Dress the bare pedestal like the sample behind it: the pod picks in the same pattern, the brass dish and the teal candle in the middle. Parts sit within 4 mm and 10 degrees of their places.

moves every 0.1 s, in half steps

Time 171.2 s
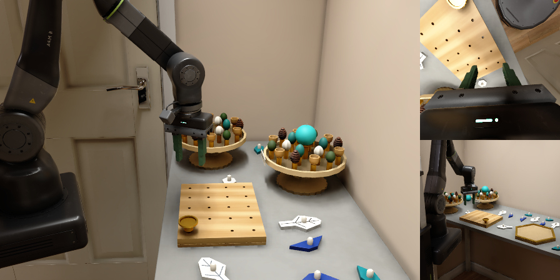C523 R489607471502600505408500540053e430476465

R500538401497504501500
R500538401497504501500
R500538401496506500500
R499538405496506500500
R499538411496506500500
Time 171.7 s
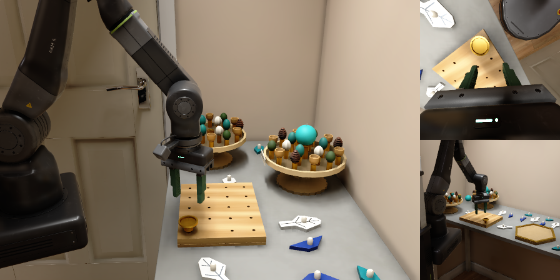C523 R489619442501600502411500545053e441480456

R500530429496506500500
R500520451
R499510476
hold
hold
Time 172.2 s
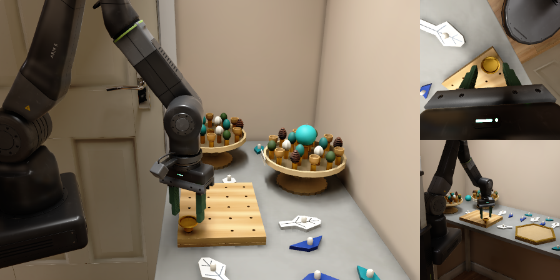C523 R489623433500600501412500547053e447483450

hold
hold
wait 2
R499500504
hold
hold
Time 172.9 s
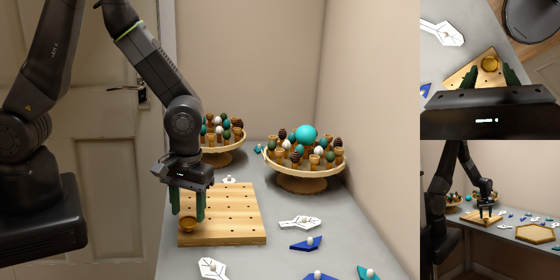C523 R489623434500600500412500547053e447483451

hold
R497514501
R497528501
R498532499
R498524499
R497512501
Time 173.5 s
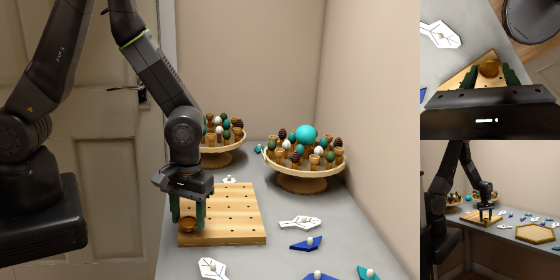C523 R489629434500600501412500547053e453486451

hold
hold
hold
R498498499500500500486
hold
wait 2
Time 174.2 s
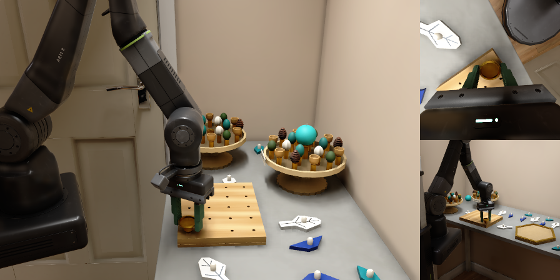C523 R489629434500600501412500547044e453486451

hold
hold
R499488502
R499470502
R498450506
R498434516
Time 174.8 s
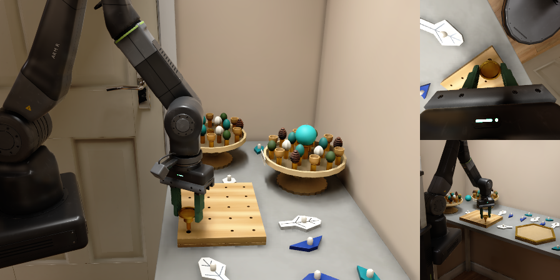C523 R489623434500600500412500547044e448483451

R502428539
R506432567
R509440587
R509450596
R508458600
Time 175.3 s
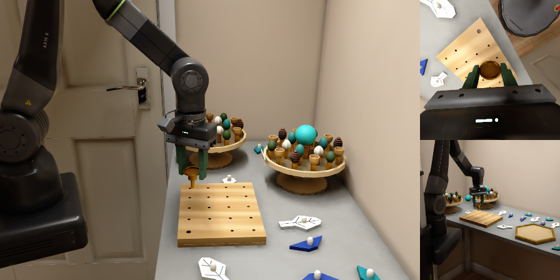C523 R491606455500600500412500547044e433476459

R510462601
R509466602
R508470604
R508472604
R510474605
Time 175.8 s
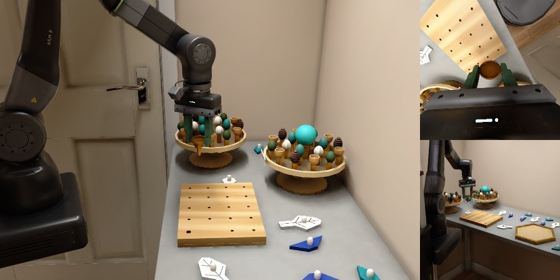C523 R494597483500600500412500547044e428475468

R512478606
R510480605
R510482605
R510484605
R510488605
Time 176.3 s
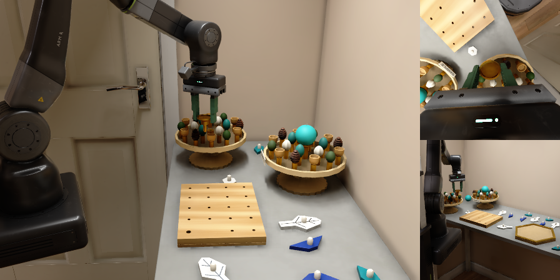C523 R498592512500600500412500547044e429478479

R510490605
R508494604
R509498602
R509504587
R505508562
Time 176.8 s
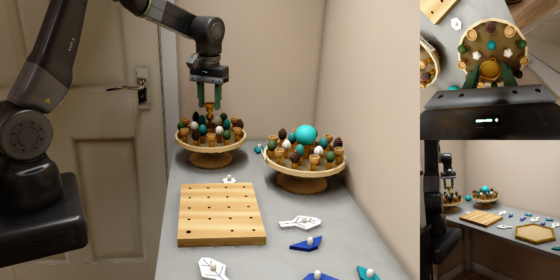C523 R501592538500600500412500547044e434485493

R502506538
hold
R498498499500500500500
hold
R499498497
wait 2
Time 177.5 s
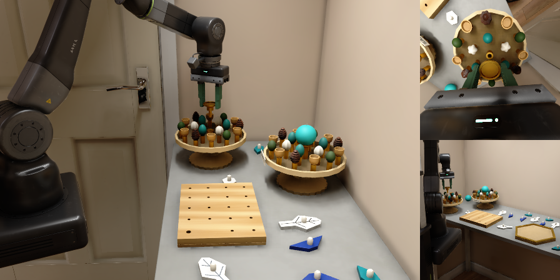C523 R501593541500600500412500547044e435487496

R500498496
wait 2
R499498497
hold
R499502497
R499524497
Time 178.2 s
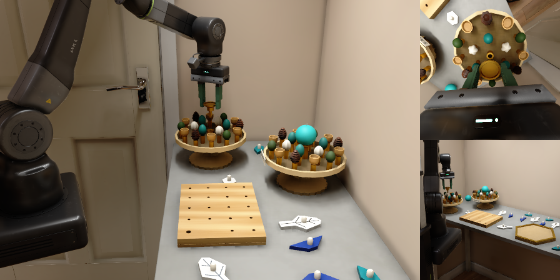C523 R501593541500600500412500547044e435487496

R499546497
R499548497
R499540497
R498534499
R498532499
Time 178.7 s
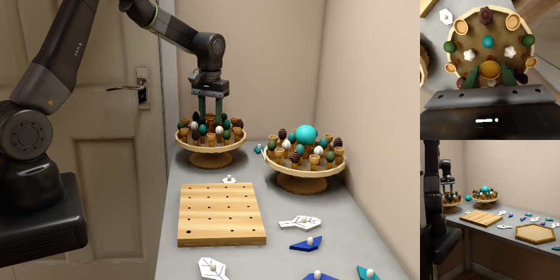C523 R501604541500600500412500547044e439491500

R499528497
R499524497
R499514497
hold
hold
R499498497
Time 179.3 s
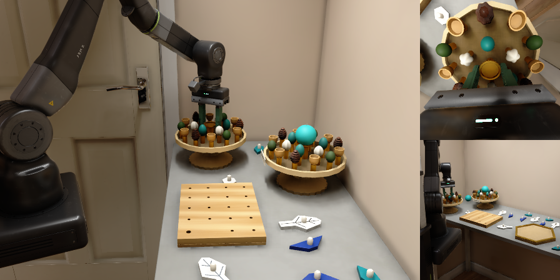C523 R501610541500600500412500547044e441493501

hold
hold
hold
R498498499500500500526
hold
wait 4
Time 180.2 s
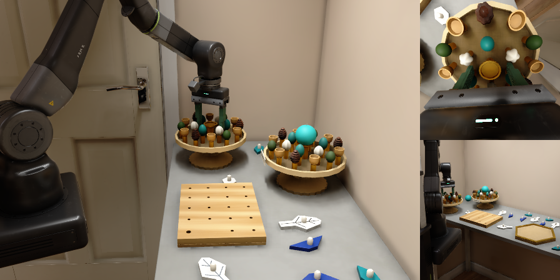C523 R501610541500600500412500547070e441493501

R499492497
R499474497
R503450499501506498500
R508424501505518493500
R522410504508528490500
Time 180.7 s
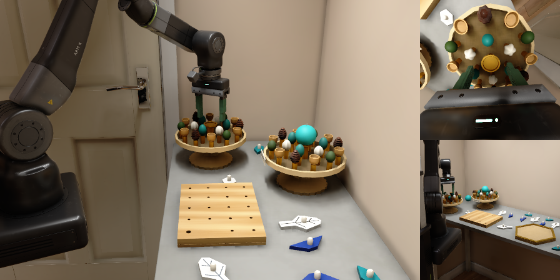C523 R502600541502600501415501552070e437489498

R542418508507530488500
R565442515507532488500
R585474519509532488500
R597502521509532488500
R601524523507532488500
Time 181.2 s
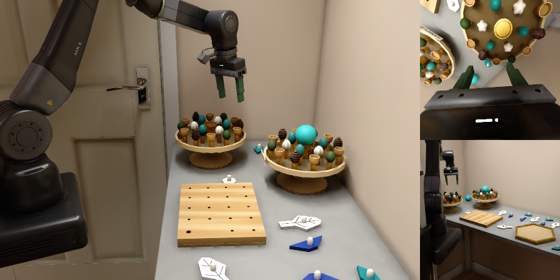C523 R518588545513599506432505573070e441491497

R599538522507530488500
R595548520507530488500
R591552519508532486500
R590556518510532487500
R587560519510530487500
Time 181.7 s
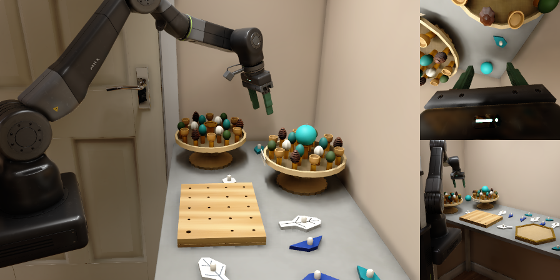C523 R547601551527596506459505591070e457508506

R588562517508530486500
R588562517508532486500
R584560516507532488500
R576554515507530488500
R558538512507526488500
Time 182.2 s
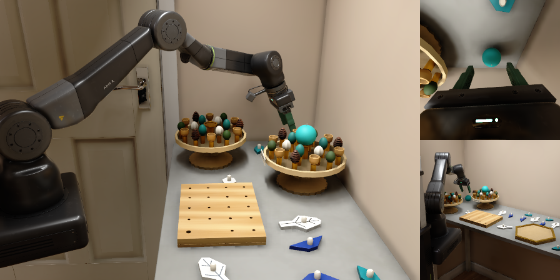C523 R570617556538592502488503599070e470532513

R538522508506518491500
R516508502504508495500
hold
hold
hold
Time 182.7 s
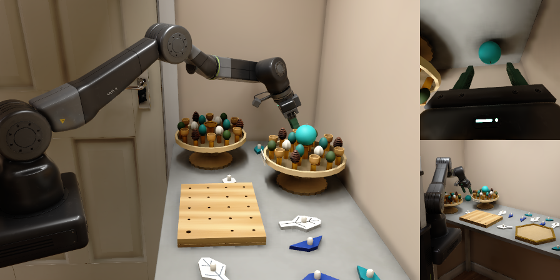C523 R575620557542591502496500600070e473539514

R498522499
R498542499
R498552499
R498544499
R499536497
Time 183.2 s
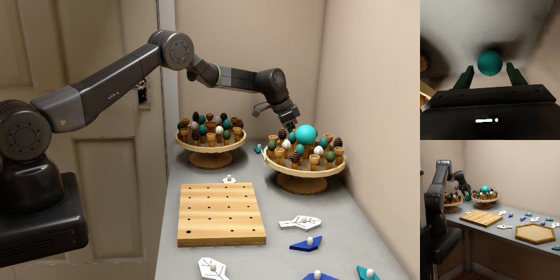C523 R575630557542591501496500600070e474544516

R499526497
R499512497
hold
R498498499
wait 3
R499498497500500500480
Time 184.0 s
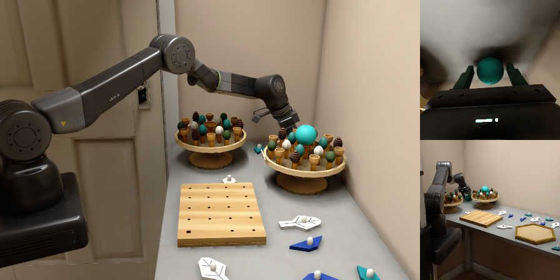C523 R575634557542591502496500600070e475546516

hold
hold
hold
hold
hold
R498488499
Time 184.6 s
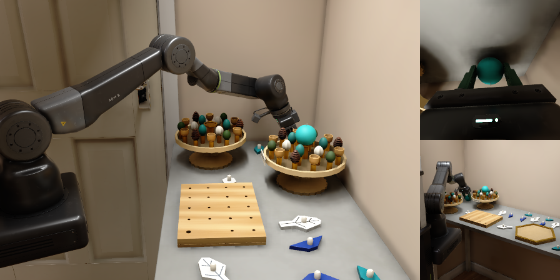C523 R575634557542591502496500600056e475546516

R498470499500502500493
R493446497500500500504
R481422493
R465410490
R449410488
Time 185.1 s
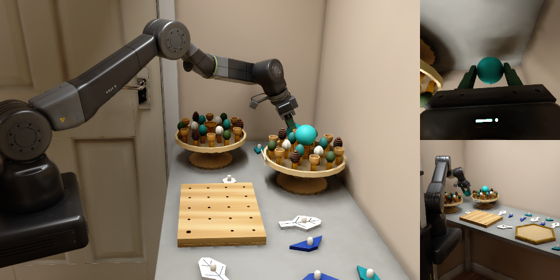C523 R571619556542591502496500600057e470533514

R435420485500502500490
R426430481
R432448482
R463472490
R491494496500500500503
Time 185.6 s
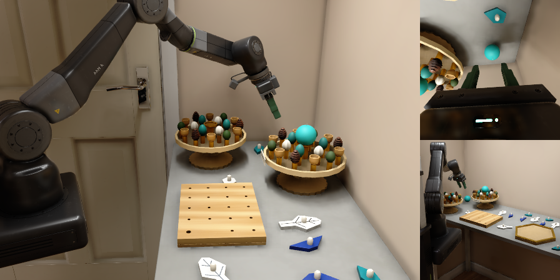C523 R556604553543591501497500600047e459512509

hold
hold
R501498498500500500522
R511504500
R523514503
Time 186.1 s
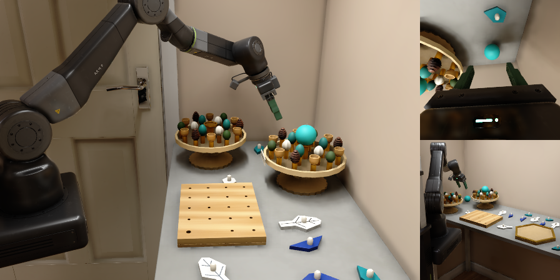C523 R557604553543590501497500600069e459514509

R535532503500500504500
R543548504501500509500
R545558505501500509500
R541558505499500508500
R531544504500498506500
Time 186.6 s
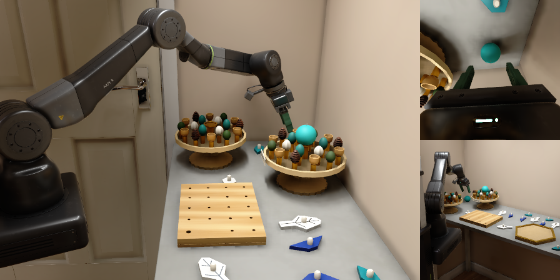C523 R567616554537593501497500600069e470531513

R523528503500498504500
R511510500
R503502499
hold
hold
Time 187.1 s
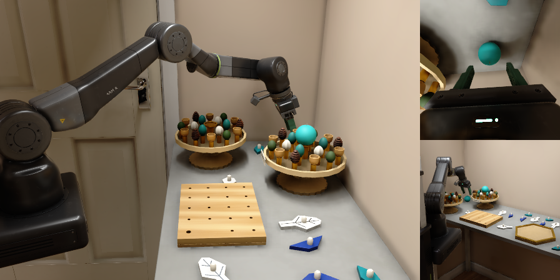C523 R571621555534594501496500600069e473538514

R501520498
R501542498500502500500
R499552497
R498544499
R498534499
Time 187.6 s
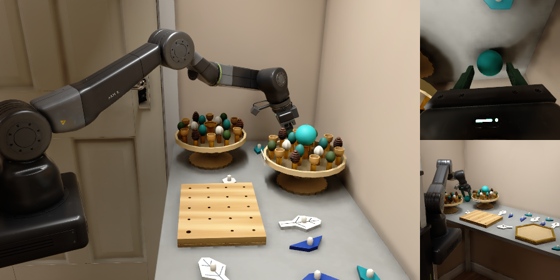C523 R571631555534594501497500600069e474543515

R499526497
R499512497
hold
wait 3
R498498499500500500481
hold
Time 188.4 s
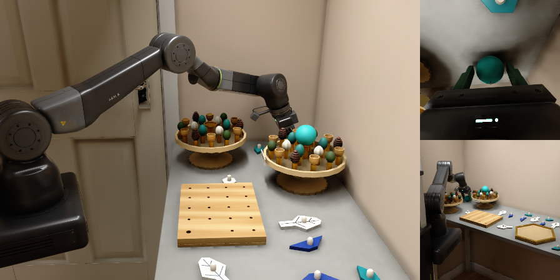C523 R571635555534594501497500600069e475545515

hold
R499498497
hold
hold
R499488497500500500493
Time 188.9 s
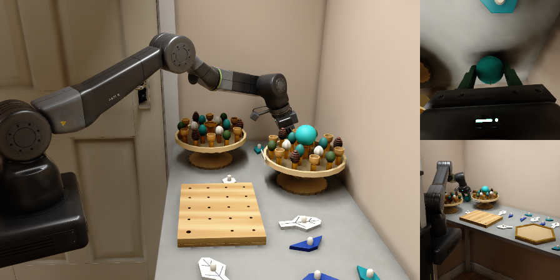C523 R571635555534594501497500600056e475545515

R499468497500500500504
R489440496
R471416493
R451406487
R438408484
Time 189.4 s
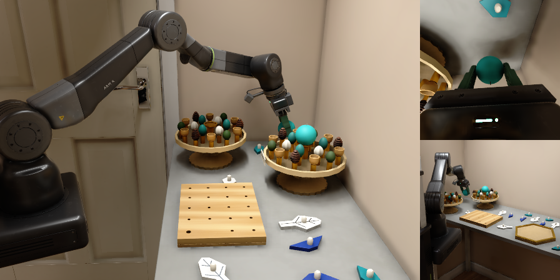C523 R566619554534594501497500600056e469530513

R428416482
R419424483
R413430481
R410436477
R406444478
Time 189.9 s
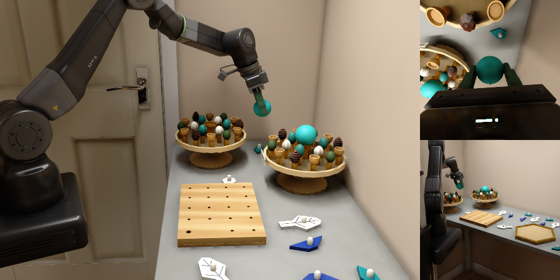C523 R542597549535594501497500600056e453504506

R402454476
R396464476
R394476475
R394492475
R397512477
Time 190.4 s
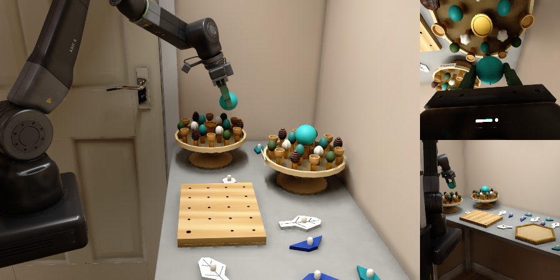C523 R516591544535594501497500600056e434487497

R414522479
R438526484
R463520490
hold
hold
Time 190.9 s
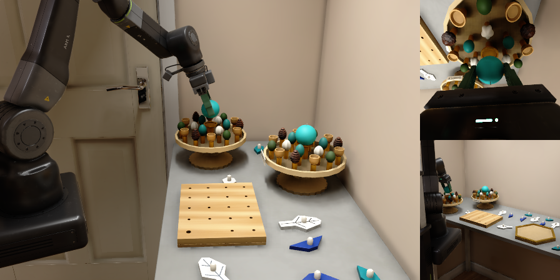C523 R502596541534594501497500600056e427483495

hold
R499514497
R498528499
R498528499
R498518499
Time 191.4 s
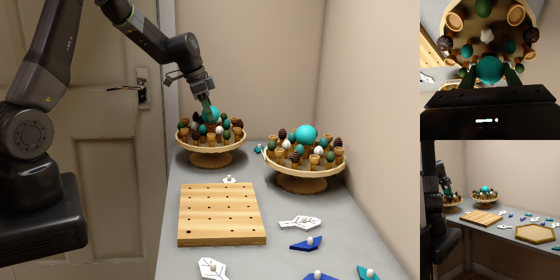C523 R502602541534594501497500600056e429485497

R499512497
R499506497
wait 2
R499498497
R499498497500500500513
hold
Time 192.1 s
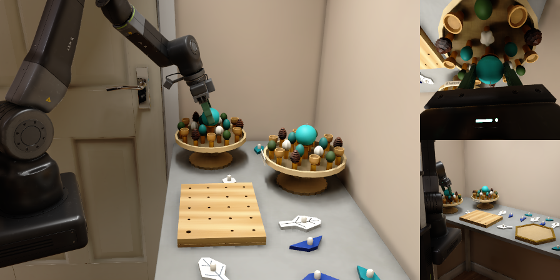C523 R502603541534594501497500600056e430486498

hold
hold
R499496497
R499480497
R496458499
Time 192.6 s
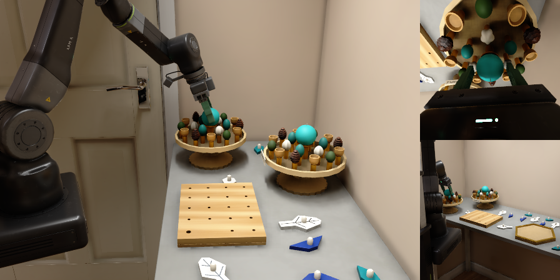C523 R502602541534594501497500600069e429485497

R490432498
R482416497
R459414495
R434422493
R416436495
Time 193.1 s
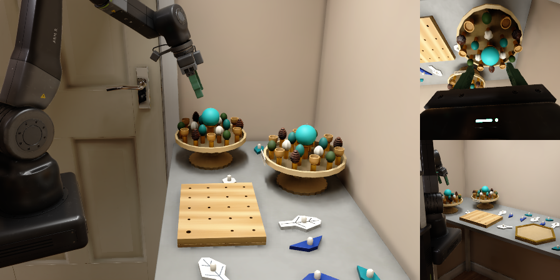C523 R491580540534594501497500600069e417477486

R412452493
R428472493500500500500
R448486495
R473496498
hold
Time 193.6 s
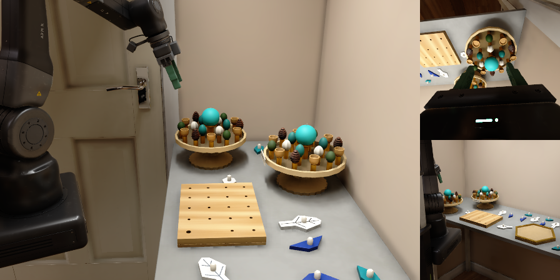C523 R477574540535594501497500600069e407472478

hold
hold
hold
hold
hold
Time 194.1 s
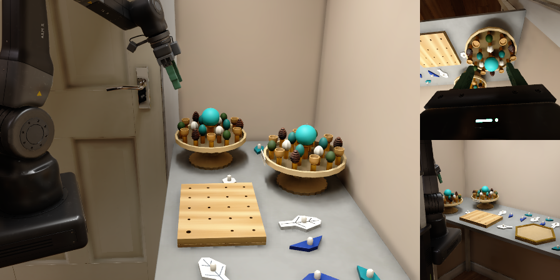C523 R477575540534594501497500600069e407473478

hold
hold
hold
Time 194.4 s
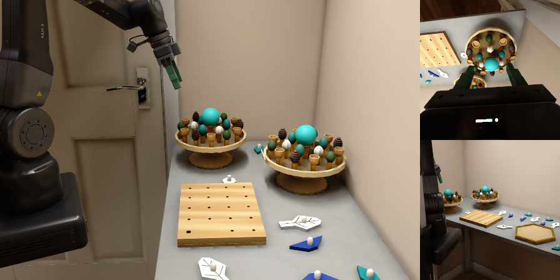C523 R477575540534594501497500600069e407473478

hold
hold
R499498497
done
